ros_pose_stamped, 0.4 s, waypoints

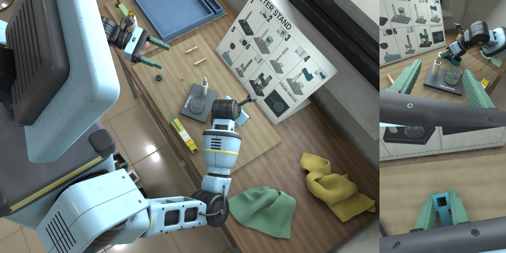R 583 -169 25, 56 2 -83, 3 -100 0, 22. L 424 112 205, 56 -79 -26, -81 -58 1, 70. Base. Camera 148 -382 965, 23 28 -93, 79 -61 1
right_pose: {position: {x: 0.5831, y: -0.1693, z: 0.0245}, orientation: {x: -0.956, y: -0.014, z: -0.292, w: 0.004}}
right_gripper: {position: 0.0224}
left_pose: {position: {x: 0.4243, y: 0.1122, z: 0.2050}, orientation: {x: 0.707, y: -0.361, z: 0.540, w: 0.280}}
left_gripper: {position: 0.0701}
base: {forward: 0.0000, left: 0.0000, turn_left: 0.000}

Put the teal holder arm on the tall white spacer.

right_pose: {position: {x: 0.5816, y: -0.1660, z: 0.0635}, orientation: {x: -0.956, y: -0.014, z: -0.293, w: 0.005}}
right_gripper: {position: 0.0003}
left_pose: {position: {x: 0.4246, y: 0.1125, z: 0.2046}, orientation: {x: 0.707, y: -0.363, z: 0.540, w: 0.276}}
base: {forward: -0.0008, left: -0.0002, turn_left: 0.000}
